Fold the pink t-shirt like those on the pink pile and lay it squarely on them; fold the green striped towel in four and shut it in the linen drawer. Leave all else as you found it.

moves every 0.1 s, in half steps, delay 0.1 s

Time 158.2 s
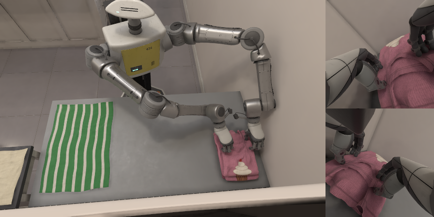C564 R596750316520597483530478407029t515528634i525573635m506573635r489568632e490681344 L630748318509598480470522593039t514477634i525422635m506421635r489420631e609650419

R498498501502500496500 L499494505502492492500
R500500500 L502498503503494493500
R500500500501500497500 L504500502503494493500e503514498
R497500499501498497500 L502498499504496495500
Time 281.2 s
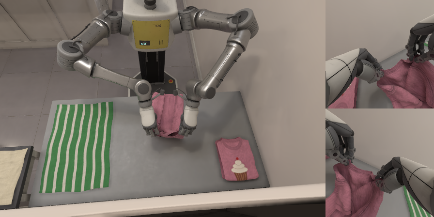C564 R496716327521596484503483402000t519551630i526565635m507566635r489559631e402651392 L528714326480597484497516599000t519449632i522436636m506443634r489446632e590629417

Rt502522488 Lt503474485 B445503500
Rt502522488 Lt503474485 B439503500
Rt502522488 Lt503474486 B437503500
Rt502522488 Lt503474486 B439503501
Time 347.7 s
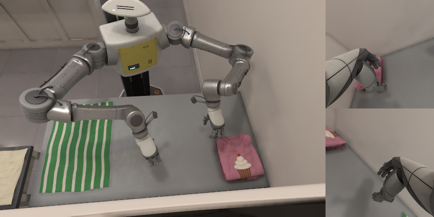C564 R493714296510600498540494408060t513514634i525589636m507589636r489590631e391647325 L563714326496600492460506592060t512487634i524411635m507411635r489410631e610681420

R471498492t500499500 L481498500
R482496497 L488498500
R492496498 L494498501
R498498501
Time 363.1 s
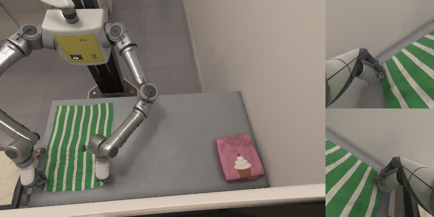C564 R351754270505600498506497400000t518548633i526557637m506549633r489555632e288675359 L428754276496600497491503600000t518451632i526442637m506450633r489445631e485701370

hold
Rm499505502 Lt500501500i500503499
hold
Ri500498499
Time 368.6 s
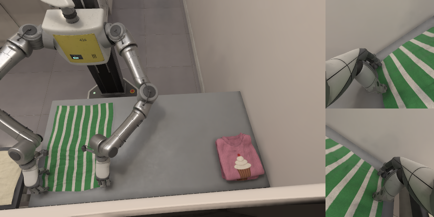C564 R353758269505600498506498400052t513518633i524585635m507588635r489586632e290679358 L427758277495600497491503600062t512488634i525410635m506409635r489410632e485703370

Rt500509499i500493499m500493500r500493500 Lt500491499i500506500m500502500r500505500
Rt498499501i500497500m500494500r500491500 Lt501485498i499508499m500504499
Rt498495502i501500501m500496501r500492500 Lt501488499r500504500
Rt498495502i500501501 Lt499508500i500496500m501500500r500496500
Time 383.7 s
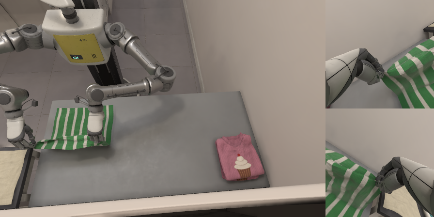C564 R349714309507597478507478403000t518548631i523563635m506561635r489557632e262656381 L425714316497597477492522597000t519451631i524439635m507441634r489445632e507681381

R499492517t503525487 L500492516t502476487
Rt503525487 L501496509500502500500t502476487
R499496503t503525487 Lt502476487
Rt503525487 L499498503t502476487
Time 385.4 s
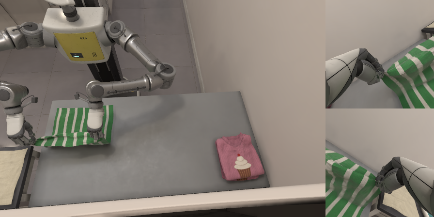C564 R349713312507597479507478403000t518548631i523563635m506561635r489557632e262654385 L425712319497597478493522597000t519451631i524439635m507441634r489445632e507680385

R502498480t503525487 L503500482t502476487 B489500500
R501500478498500501500t503525487 L504500479t502476487 B488500500
R501498478t503525487 L503498477498500501500t502476487 B487500500
R503498477t503525487 L502496476t502476487 B487500500
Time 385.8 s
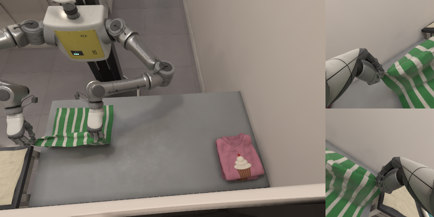C564 R349713312507597478507478403000t518548631i523563635m506561635r489557632e264655387 L425712319497597478493522597000t519451631i524439635m507441634r489445632e505680389

R503498475t503525487 L502498476t502476487e490514492 B486500500
R502498473t503525487e513500487 L502498473t502476487 B486500500
R501498471t503525487e513498487 L502500473t502476487 B485500500
R501494471t503525487e515498486 L504496472t502476487 B484500500
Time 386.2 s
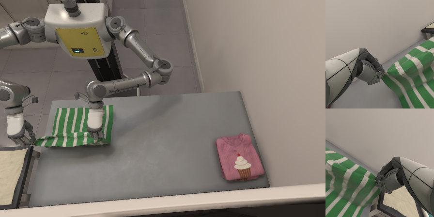C564 R349713312506597478507478403000t518548631i523563635m506561635r489557632e265656391 L425713319496597478493522597000t519451631i524439635m507441634r489445632e503682393

R503498470t503525487 L504500472t502476487 B483500500
R503496470t503525487 L502496468t502476487 B483500500
R502496468t503525487 L502496468t502476487 B483500500
R502498468t503525487 L504498467t502476487 B483500500
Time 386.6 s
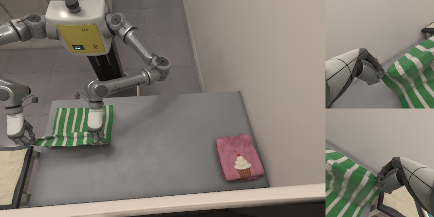C564 R349713312506597478507478403000t518548631i523563635m506561635r489557632e268656395 L425712319496597477493522597000t519451631i524439635m507441634r489445632e501682398

R503498466t503525487 L504498467t502476487 B482500500
R503498466t503525487 L503498466t502476487 B482500500
R504498467t503525487 L503498466t502476487 B481500500
R502496468t503525487 L504496467t502476487 B482500500
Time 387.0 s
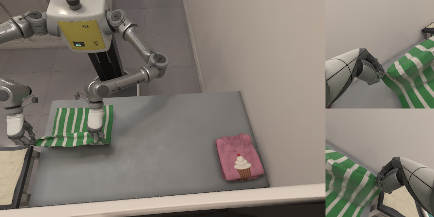C564 R349713312507597478507478403000t518548631i523563635m506561635r489557632e271657400 L425712319496597478493522597000t519451631i524439635m507441634r489445632e497682404

R503498466t503525487e521500485 L504498467t502476487 B481500500
R503498466t503525487 L501498467t502476487 B482500500
R503498466t503525487 L503500466t502476487 B481500500
R504496467t503525487 L503496466t502476487 B482500500
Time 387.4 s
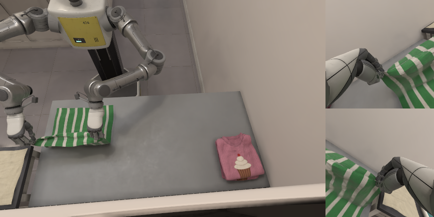C564 R349713312506597478507478403000t518548631i523563635m506561635r489557632e274657404 L425712319496597478493522597000t519451631i524439635m507441634r489445632e494682409

R501498467t503525487 L504498467t502476487 B482500500
R501496467t503525487 L502496468t502476487 B482500499
R504498467t503525487 L504498467t502476487 B482500499
R503496470t503525487 L503496470t502476487 B483500500
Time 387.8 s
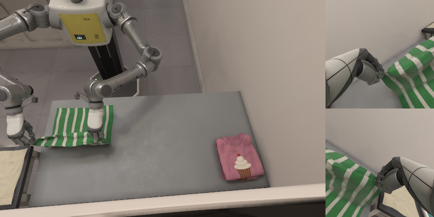C564 R349713312506597478507478403000t518548631i523563635m506561635r489557632e277658409 L425712319496597478493522597000t519451631i524439635m507441634r489445632e489681414

R503498470t503525487 L503498470t502476487 B483500501
R502498468t503525487 L503498470t502476487 B484500500
R501498471t503525487 L501498471t502476487 B484500500
R499496472t503525487e527502486 L502498473t502476487e473508486 B485500500
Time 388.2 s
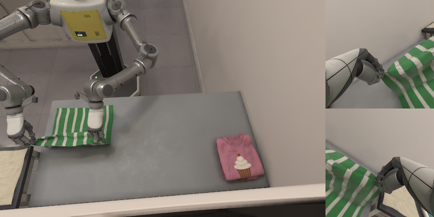C564 R349713312507597478507478403000t518548631i523563635m506561635r489557632e281659413 L425712319496597478493522597000t519451631i524439635m507441634r489445632e485681419

R501498474t503525487 L502498473t502476487e474508488 B485500500
R504496476t503525487 L502498476t502476487e471508487 B486500500
R503500477t503525487 L503498477t502476487e475504490 B486500500
R503496477t503525487 L504498479t502476487 B488500500
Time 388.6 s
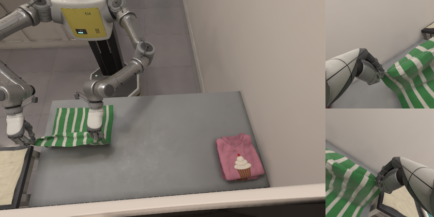C564 R349713312506597478507478403000t518548631i523563635m506561635r489557632e285660417 L425712319496597477493522597000t519451631i524439635m507441634r489445632e480682423

R499498479t503525487 L502498480t502476487 B488500500
R500498481t503525487 L502498480t502476487 B489500500
R501498483t503525487 L501498483t502476487 B490500500
R501496486t503525487 L503496486t502476487 B491500500
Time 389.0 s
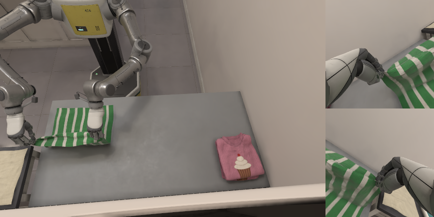C564 R349713312506597478507478403000t518548631i523563635m506561635r489557632e289660420 L425713319496597478493522597000t519451631i524439635m507441634r489445632e476681426

R502498487t503525487 L501498486t502476487 B492500500
R503498489t503525487 L500498488t502476487 B492500500
R501496490t503525487 L499496491t502476487 B494500500
R500498493t503525487 L503496493t502476487 B494500500
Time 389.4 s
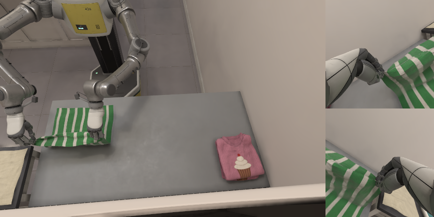C564 R349713312507597478507478403000t518548631i523563635m506561635r489557632e292661422 L425712319496597477493522597000t519451631i524439635m507441634r489445632e472681428

R500498496t503525487 L501496495t502476487 B496500500
R501498497t503525487 L501498497t502476487 B497500500
R501496497t503525487 L500498500t502476487 B498500500
Rt503525487 L500500500t502476487
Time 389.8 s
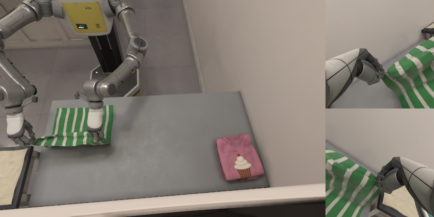C564 R349713312506597478507478403000t518548631i523563635m506561635r489557632e293661423 L425712319496597477493523597000t519451631i524439635m507441634r489445632e471680430

Rt503525487 Lt502476487
Rt503525487 Lt502476487
Rt503525487 Lt502476487
Rt503525487 Lt502476487
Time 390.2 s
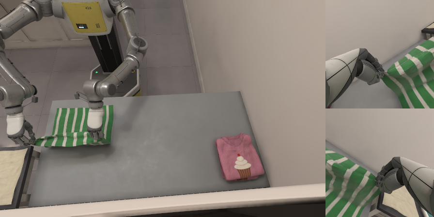C564 R349713312506597478507478403000t518548631i523563635m506561635r489557632e294661423 L425712319496597477493523597000t519451631i524439635m507441634r489445632e470680430

Rt503525487 Lt502476487
Rt503525487 Lt502476487
Rt503525487 Lt502476487
Rt503525487 Lt502476487
Rt503525487 Lt502476487
Rt503525487 Lt502476487
R500498504t503525487 L500498504t502476487
R499500510t503525487 L500500512t502476487
R499502517t503525487 L500502519t502476487
R497502523t503525487 L499502522t502476487
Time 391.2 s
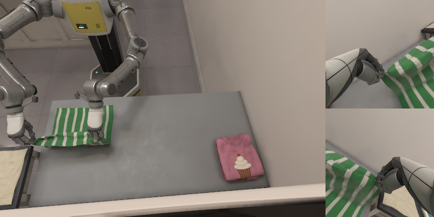C564 R349713313506597478507477403000t518548631i523563635m506561635r489557632e293661424 L425713320496597477493523597000t519451631i524439635m507441634r489445632e471681430

R498502524t503525487 L500502523t502476487
R498504524499500498500t503525487 L500504523t502476487
R499506526t503525487 L499508526499500498500t502476487
R498508527t503525487 L501510528t502476487
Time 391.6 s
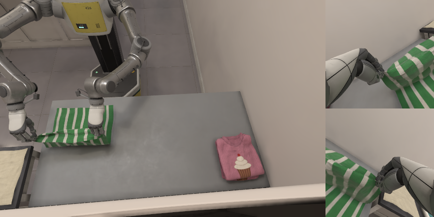C564 R348714317507597477507477403000t518548631i523563635m506561635r489557632e289662425 L424714324496597477493523597000t519451631i524439635m507441634r489445632e475682431

R496508528498500501500t503525487 L500510531t502476487
R497510530t503525487 L499508529498500501500t502476487
R495512531t503525487 L500508531t502476487
R495512531t503525487 L498512532t502476487
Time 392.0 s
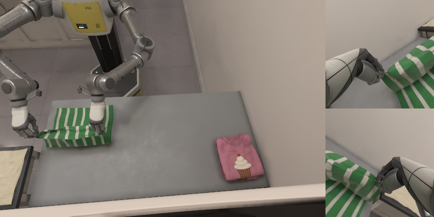C564 R348716323507597476507476403000t518548631i523563635m506561635r489557632e284663427 L424716329497597475493524597000t519451631i524439635m507441634r489445632e480683433

R498514532t503525487e485506507 L499514533t502476487
R496516533499500498500t503525487e485504507 L499514533t502476487
R496518533t503525487e484508508 L499516533500500500500t502476487
R497520534t503525487 L499520533t502476487
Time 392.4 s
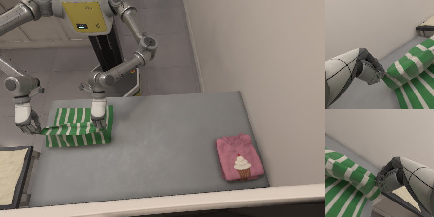C564 R347720329507597476507475403000t518548631i523563635m506561635r489557632e279663429 L424719336496597475493525597000t519451631i524439635m507441634r489445632e484685436

R497520534498500501500t503525487 L499520533499500498500t502476487
R497522534t502525487 L497522534t502475487
R496524533t502525487 L497524534t502475487
R497524530t502525487 L499524533498500501500t502475487
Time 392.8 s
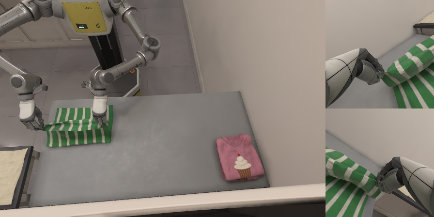C564 R346724335507596475507474404000t518548631i523563635m506561635r489557632e275666431 L423724342497597474493525596000t519451631i524439635m507441634r489445632e488687438

R498526532t502525487 L498524532t502475487r500501500
R498526532t502525487 L500528531t502475487
R496526528t502525487 L499526529t502475487
R498528527t502525487 L499528529t502475487e508524509
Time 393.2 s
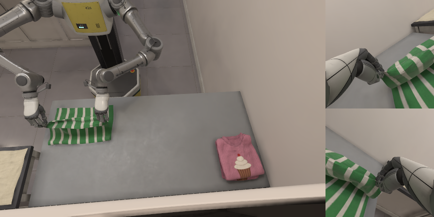C564 R346730341507597475507474404000t518548631i523563635m506561635r489557632e271669433 L423730348497596473492526596000t519450631i524439635m507441634r489445632e492691441

R498528527t502525487 L498528527t502475487m499509496e504524507
R498530524t502525487 L499530526t502475487e504524507
R497530523t502525487 L499530526t502475487
R497532523t502525487 L500530523t502475487i498521491
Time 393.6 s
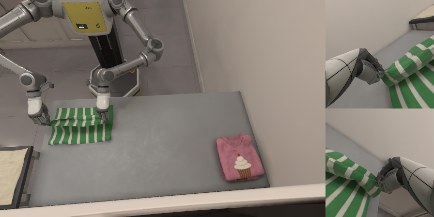C564 R346736346507597475507474404000t518548631i523563635m506561635r489557632e269673434 L422736353497596474492526596000t519450631i524439636m505441635r489446632e494695443

R499528522t502525487e494518501 L499530522t502475487
R499528522t502525487e496518500 L499530522t503475487m500510496
R500528519t503525487e497518499 L498528520t503475487i491518492r500501500
R500528516t502525487e501522497 L499528517t502475487
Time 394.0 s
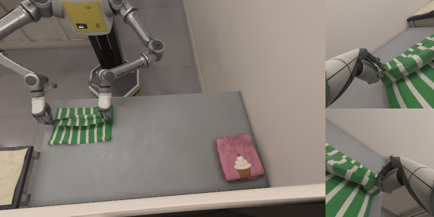C564 R345742350507597475507474404000t518548631i523563635m506561635r489557632e267677435 L422742357497596474493526596000t519449631i532442635m505442635r489446632e495698445

R500528516t502525487e501522497 L498526515t502475486m500510495
R501524513t502525487e500520500 L499524514t502476487i491519492r500501500e497512502
R499526514t502525487e500520500 L499526514t502476487e498516504
R500522512t503525487e502518499 L500522512t502476487i495523490e498516504
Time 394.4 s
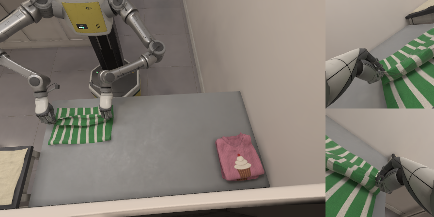C564 R345748352507597475507474404000t518548631i523563635m506561635r489557632e267681436 L422748360497596474492526596000t519448631i522437637m505442635r489447632e496701446

R500524512t502525487e503520498 L500524512t502476486i502526489
R500520507t502525487e503516498 L501520509t502476487
R501518509t502525487 L501520509t502476487
R500516507t502525487 L501516509t502476487
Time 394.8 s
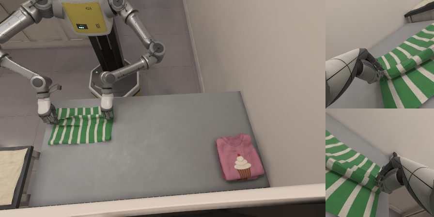C564 R345753354507597475507474404000t518548631i523563635m506561635r489557632e266684436 L422753362497596474492526596000t519448631i525437637m505443635r489447632e496705447

R500514507t502525487 L500514507t502476487i496525489
Rt502525487 Lt502476487
R499502503t502525487 Lt502476487
Rt502525487 L501498502t502476487
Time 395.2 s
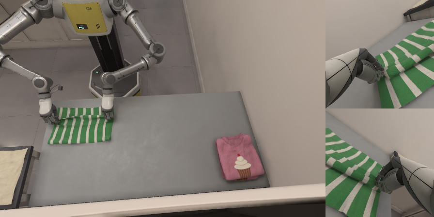C564 R345756355507597475507474404000t518548631i523563635m506561635r489557632e266686436 L422756362497596474493526596000t519448631i524437637m505443635r489447632e496706447

Rt502525487 Lt502476487
R501496502t502525487 Lt502476487
R502490499t502525487 L502490499t502476487
R501482495t502525487 L501482495t502476487
R501472490t502525487 L501472490t502476487
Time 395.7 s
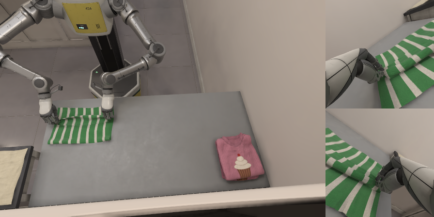C564 R345755355507597475507474404000t518548631i523563635m506561635r489557632e266686436 L422755362497596474493526596000t519448631i524437637m505443635r489447632e496706447

R501466486t502525487 L501466486t502476487
R501462483t502525487 L503460482t502476487
R502460480t502525487 L503458477t502476487
R502454476t502525487 L502454473t502476487
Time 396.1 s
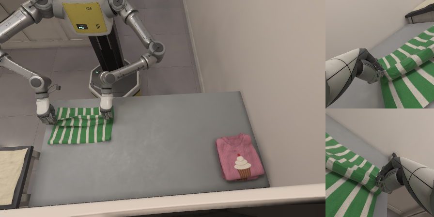C564 R345749352507597475507474404000t518548631i523563635m506561635r489557632e267682435 L422749359497596474493526596000t519448631i524437637m505443635r489447632e496703446

R501452471t502525487e513468490 L501452471t502476487
R501450467t502525487e520470488 L503448466t502476487
R501448464t502525487e522470486 L502446461t502476487
R501448460t502525487e520474488 L502446457t502476487
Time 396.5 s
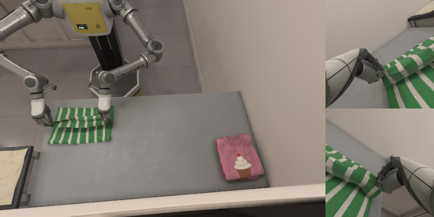C564 R345740346507597475507475404000t518548631i523563635m506561635r489557632e269676434 L422740353497596474492526596000t519448631i524437637m505443635r489447632e494697443

R501448455t502525487e526474484 L501446455t502476487
R501456455t502525487e528478485 L501456452t502476487
R502464454t502525487e532484483 L500460451t502476487
R501470452t502525487e533492482 L502468450t502476487
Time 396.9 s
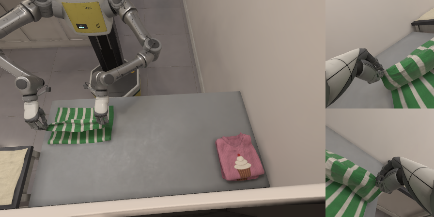C564 R346731336507597475507475404000t518548631i523563635m506561635r489557632e274670431 L423730343497597474493526596000t519448631i524437637m505443635r489447632e489691439

R500470451497500499500t502525487e533492482 L503470451t502476487
R501478455t502525487 L502480454t502476487
R501482455t502525487 L501482455t502476487
R502486461t502525487 L501486460t502476487
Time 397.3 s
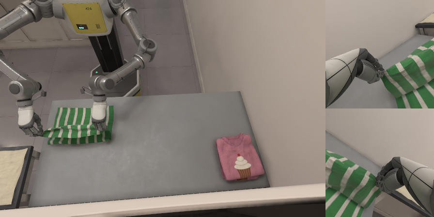C564 R346726326507597475507474404000t518548631i523563635m506561635r489557632e279668428 L423725332497597474493525596000t519448631i524437637m505443635r489447632e482688435

R500490465t502525487 L501488464t502476487
R502492473t502525487 L501492471t502476487
R500494481t502525487 L501492478t502476487
R500498496t502525487 L501498495t502476487
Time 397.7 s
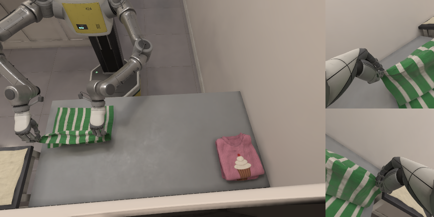C564 R346724318507596475507474404000t518548631i523563635m506561635r489557632e285668426 L423722324497597474493525596000t519448631i524437637m505443635r489447632e476686432

R499502510t502525487 L502502511t502476487
R501504521t502525487 L500506523t502476487
R500506523t502525487 L501506528t502476487
R501510528t502525487 L499508529t502476487
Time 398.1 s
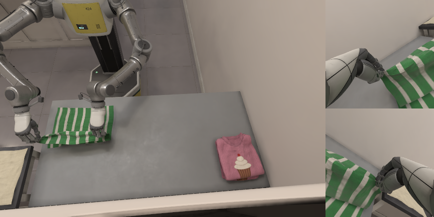C564 R346724319507596474507474404000t518548631i523563635m506561635r489557632e285669426 L423723325497596474492526596000t519448631i524437637m505443635r489447632e477687432

R500512531t502525487 L500512531t502476487
R499514533t502525487e487504506 L500514535t502476487
R500516535t502525487 L501518537t502476487e519522512
R499520536t502525487 L500520538t502476487
